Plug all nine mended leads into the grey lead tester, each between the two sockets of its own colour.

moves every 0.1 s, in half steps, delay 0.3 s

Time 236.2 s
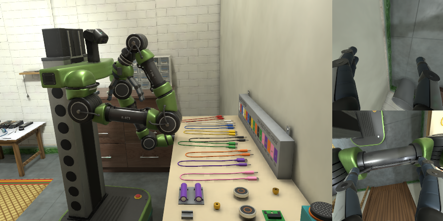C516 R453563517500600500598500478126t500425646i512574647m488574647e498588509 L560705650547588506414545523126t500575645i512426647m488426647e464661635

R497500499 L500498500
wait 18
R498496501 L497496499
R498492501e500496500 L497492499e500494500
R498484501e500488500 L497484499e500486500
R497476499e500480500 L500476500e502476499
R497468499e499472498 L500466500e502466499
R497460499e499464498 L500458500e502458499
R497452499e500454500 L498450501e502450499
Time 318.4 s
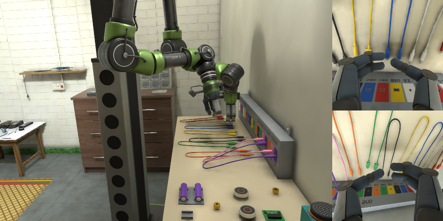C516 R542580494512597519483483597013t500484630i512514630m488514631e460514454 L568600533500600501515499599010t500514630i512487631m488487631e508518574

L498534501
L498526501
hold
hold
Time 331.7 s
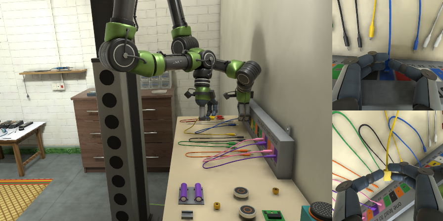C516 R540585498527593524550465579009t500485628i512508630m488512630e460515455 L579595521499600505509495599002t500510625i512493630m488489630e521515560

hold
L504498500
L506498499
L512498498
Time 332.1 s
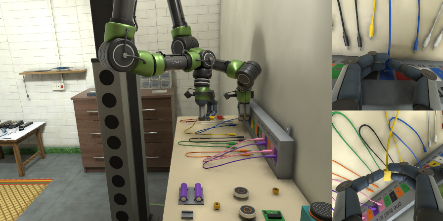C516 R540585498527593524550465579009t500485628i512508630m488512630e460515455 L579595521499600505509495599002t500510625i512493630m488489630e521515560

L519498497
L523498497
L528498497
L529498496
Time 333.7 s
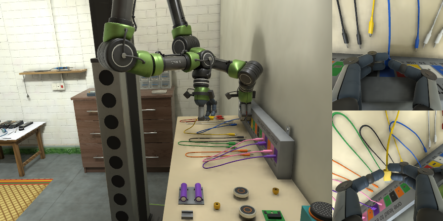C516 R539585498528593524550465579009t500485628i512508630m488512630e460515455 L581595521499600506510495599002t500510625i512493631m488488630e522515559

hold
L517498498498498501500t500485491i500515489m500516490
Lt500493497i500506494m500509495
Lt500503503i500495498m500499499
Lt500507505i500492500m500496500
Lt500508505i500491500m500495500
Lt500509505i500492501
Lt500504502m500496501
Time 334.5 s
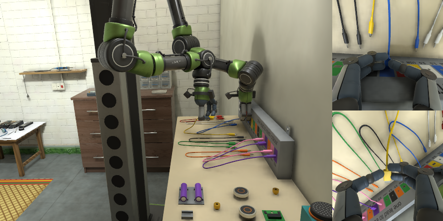C516 R539585498528593524550465579009t500485628i512508630m488512630e460515455 L581595521499600505510495599002t500510625i512492631m488488630e522515559

Lt500501500i500499500m500496501
L507498496t500498499i500502500
L496496497m500496501
L492492497
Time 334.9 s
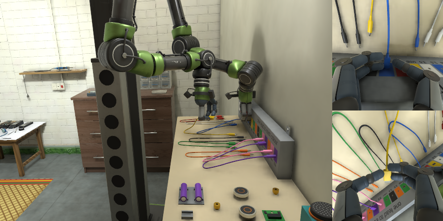C516 R539585498528593524550465579009t500485628i512508630m488512630e460515455 L581595521500600505511495599017t500518630i512482631m488485630e522515559

L490486498
L489478501
L488470502
L484466504498502501500m500501500
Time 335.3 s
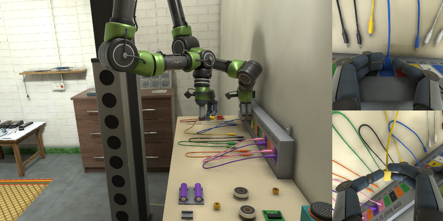C516 R540585498528593524550465579009t500485628i512508630m488512630e460515455 L581595521500600505510495599016t500517630i512484631m488483631e521515560

L481468508496506497500m500502500
R499498503501502497500 L478468518491510496500
R500496504501504497500 L477464533486512491500m500502500
R503496505503506496500 L476472558485510492500
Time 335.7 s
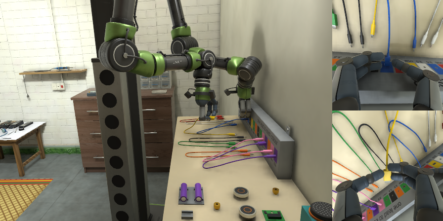C516 R540585498528593524550465579009t500485628i512508630m488512630e460515455 L579591521499600504510496599016t500517629i512484630m488482631e520516561

R506498508503510496500 L478492582485502492500
R506500508503512496500 L482518593489490497500
R508504507502512499500 L490538589496478500500
R506506506502512499500 L500546572502468504500
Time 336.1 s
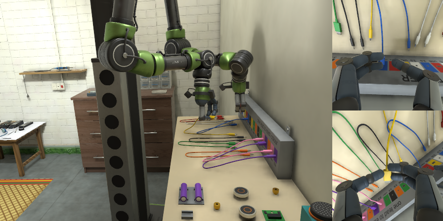C516 R540585499529593524551464578009t500485628i512508630m488512630e460514455 L576586526503600498515502599015t500517629i512484630m488484631e512518569

R506508503500510500500 L507542551506466506500
R504506503500508500500 L511534533506468506500
R504504503500506500500 L510522519506474506500
L508514511505482504500
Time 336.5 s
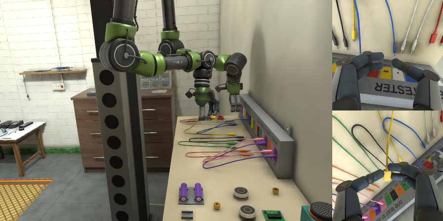C516 R541585500532592523555462574009t500485628i512508630m488512630e461515455 L575591540503600495504505600015t500517629i512484630m488484631e505518576

R499500503 L503508505
L499504503501494502500
hold
hold
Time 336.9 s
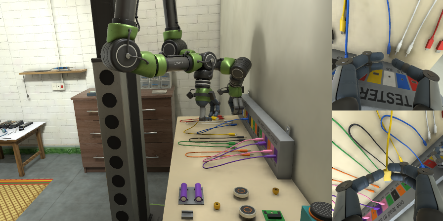C516 R542586500532592522558462572009t500485628i512508630m488512630e462515456 L576595543501600498490502599015t500517629i512484630m488484631e509518574

L498500501
hold
hold
L496508500t500501500i500499500m500499500
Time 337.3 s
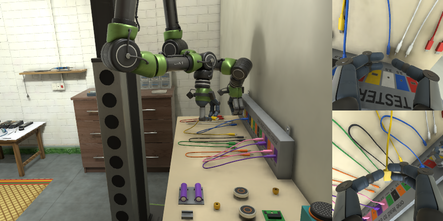C516 R542586500532592522558462572009t500485628i512508630m488512630e462515456 L576596543500600498488502599015t500517629i512484630m488484631e509518573

L495516498
L492524497
L492526497
L494526497
L495524498
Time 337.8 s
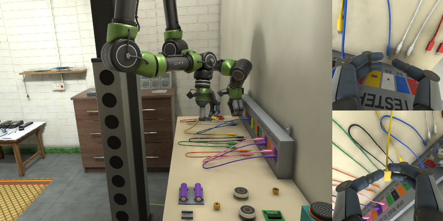C516 R542586500532592522558462572009t500485628i512508630m488512630e462515456 L576597543500600498488502599016t500517630i512484631m488484631e510518573

L495524498
L493522499
L495522498
L496520500
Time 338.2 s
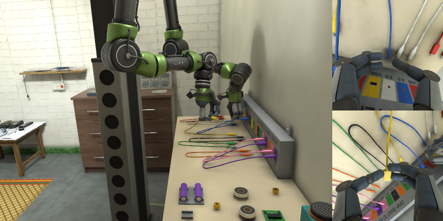C516 R542586500532592522558462572009t500485628i512508630m488512630e462515456 L575601542500600498488502599017t500518630i512484631m488483631e510518573

L497518499
L498518501
L498516501
L498514501
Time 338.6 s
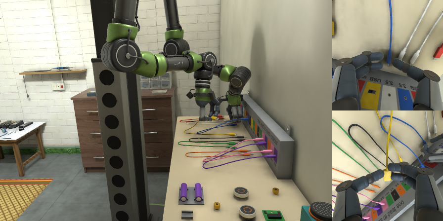C516 R542586500532592522558462572009t500485628i512508630m488512630e462515456 L575605542500600498488502599017t500518630i512484631m488483631e511518572

L498512501
L498508501
L497506504
L498506505
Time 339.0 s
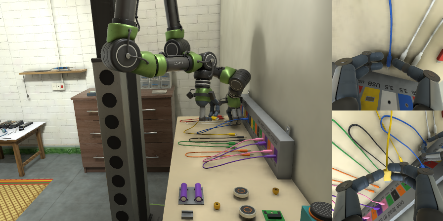C516 R542586500532592522558462572009t500485628i512508630m488512630e462515456 L575608542500600498488502599017t500518630i512484631m488483631e512518572

L498506505
L498506505
L497506504
L497506504
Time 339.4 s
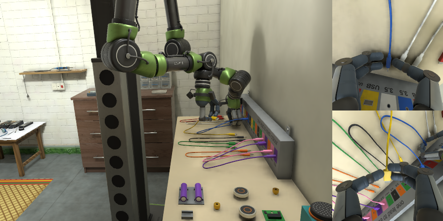C516 R542586500532592522558462572009t500485628i512508630m488512630e462515456 L575609543500600498488502599017t500517629i512484631m488483631e512518571

L498506501
L498508501
hold
hold
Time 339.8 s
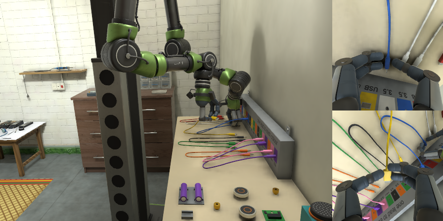C516 R542586500532592522558462572009t500485628i512508630m488512630e462515456 L575610543500600498488502599016t500517629i512484631m488483631e512518571

Lt500502502
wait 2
L497506499497500499500t500497502i500505500m500505500
L497508499495500498500
L498508501486500499500t500497501i500505500m500505500
L498510501477500499500t500497501i500505500m500505500
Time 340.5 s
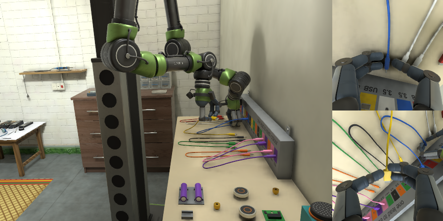C516 R542586500532592522558462572009t500485628i512508630m488512630e462515456 L575610543500600499488501599016t500517628i512484631m488484631e513518571

L498512501471500497500t500497502i500505500m500505500
L498512501469500496500i500505500m500505500
Lt500500501i500502498m500503498
L498512501486500499500t500499501i500504498m500504498
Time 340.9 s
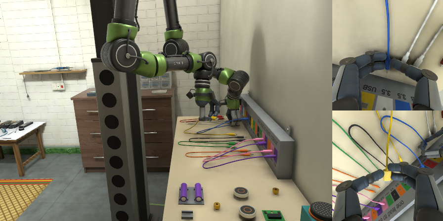C516 R542586500532592522558462572009t500485628i512508630m488512630e462515456 L575610543501600492488509599005t500512627i512490631m488489631e511518573

L498514501
hold
hold
L497506499
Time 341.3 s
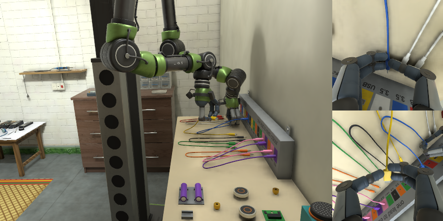C516 R542586500532592522558462572009t500485628i512508630m488512630e462515456 L575610543503598481488519598001t500509626i512491630m488491631e507518575

L497498499
L497492499498502501500
L497484499501500502500
L497474499504500500500
L497464499507500501500t500498499i500503499m500503499
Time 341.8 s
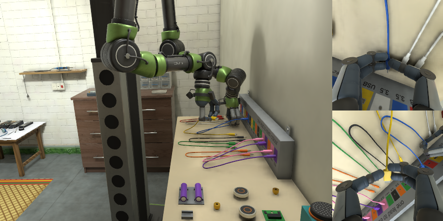C516 R542586500532592522558462572009t500485628i512508630m488512630e462515456 L575609543503598481488519597001t500510627i512492631m488491631e506518576

L497466499t500497498m500504498
L498474501i500503499
Lt500497499i500503499m500503499
Lt500497499
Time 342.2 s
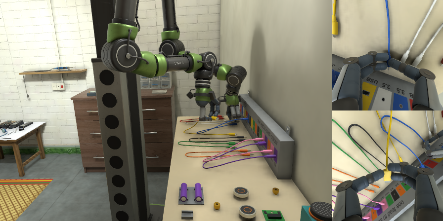C516 R542586500532592522558462572009t500485628i512508630m488512630e462515456 L575606543502599483488517598000t500510628i512494630m488494630e506518576

Lt500497499i500502499m500503499
Lt500497499i500503499m500503499
Lt500496499m500503499
Lt500500501i500501500m500501500
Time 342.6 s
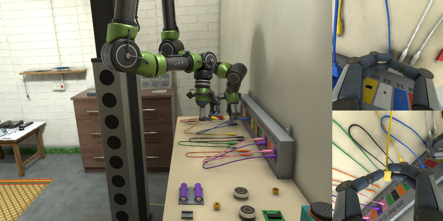C516 R542586500532592522558462572009t500485628i512508630m488512630e462515456 L575603543502599484488516598000t500507627i512497629m488496629e505518576

Lt500501502i500500501m500500501
Lt500501501
L496494502502500499500t500501500i500499500m500499500
R499498503500502500500 L495482503508500498500t500505500i500494500m500494500
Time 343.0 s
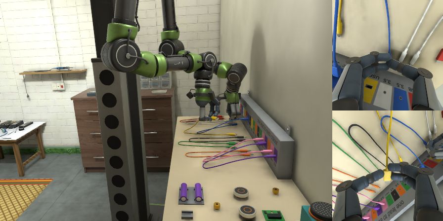C516 R542586500532592522558462572009t500485628i512508630m488512630e462515456 L575603543502599484488516598000t500506627i512497629m488497629e505518576

R501498502 L495470503513496500500t500509501i500489500m500489500
R502500504502504499500 L498458501521492500500t500510502i500488501m500488501
R501502502502504499500 L504456498522488502500
L510466497518486504500t500503500
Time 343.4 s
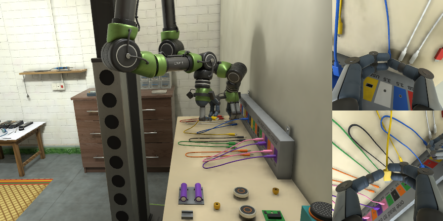C516 R542586500532592522558462572009t500485628i512508630m488512630e462515456 L574601543502599487488513598002t500511628i512492630m488492630e505518577

L510480497512488505500t500501500
hold
L503498501
hold
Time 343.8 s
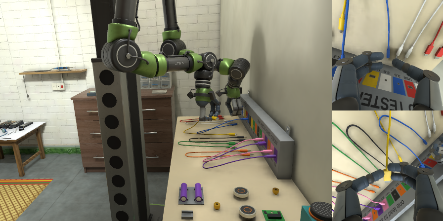C516 R543586501533592522559462571009t500485628i512508630m488512630e462515456 L575596543501600497482503598016t500518629i512484631m488484631e509518574

hold
hold
L498508501
L496518502
L496532502500498500500
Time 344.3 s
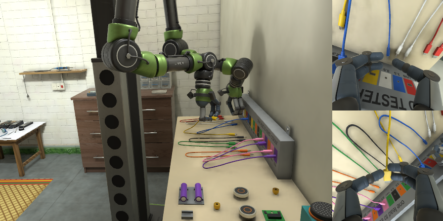C516 R543586501533592522559462571009t500485628i512508630m488512630e462515456 L576596543500600498480502598017t500518630i512484631m488484631e510518573

L496540502
L496548502
L496550502500498500500
L498548501
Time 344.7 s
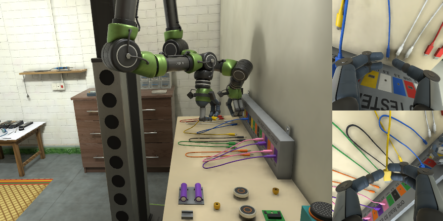C516 R543586500533592522559462571009t500485628i512508630m488512630e462515456 L576598543500600498480502598017t500518630i512484631m488484631e510518573

L498542501
L498534501
L498526501
hold
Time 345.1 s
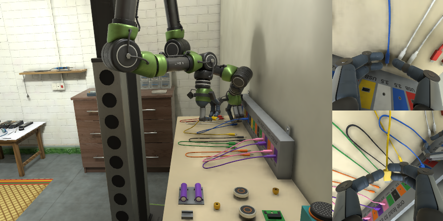C516 R543586501533592522559462571009t500485628i512508630m488512630e462515456 L576606544500600498479502598017t500518630i512484631m488484631e513518572

L497508499499500498500
hold
hold
hold
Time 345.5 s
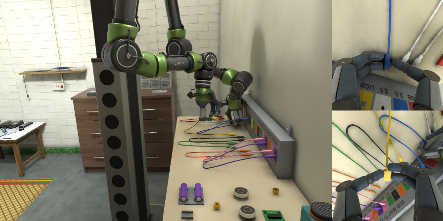C516 R543586501533592522559462571009t500485628i512508630m488512630e462515456 L576610544500600499478501598016t500517628i512484631m488484631e514517570

L497506499497500499500t500498502i500505500m500505500
L498506501495500498500t500497502
L498508501487500498500i500505500m500505500
L498510501478500496500t500497502i500505500m500505500
L498512501472500494500t500497502i500505500m500505500
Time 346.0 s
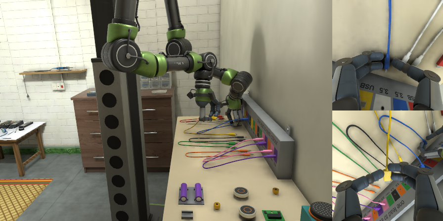C516 R543586501533592522559462571009t500485628i512508630m488512630e462515456 L576610544501600499478502598015t500517628i512484631m488484631e514517571

L498512501469500494500t500497502i500505500m500505500
L498512501477500494500t500499500i500503498m500503498
hold
hold
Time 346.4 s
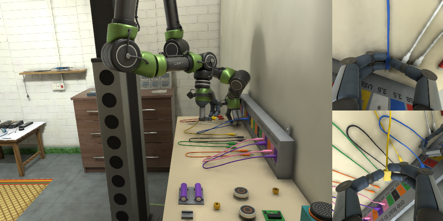C516 R542586501533592522559462571009t500485628i512508630m488512630e462515456 L576610544503599488478512597003t500511627i512490631m488490631e509518574

Lt500501502
hold
hold
L497504499
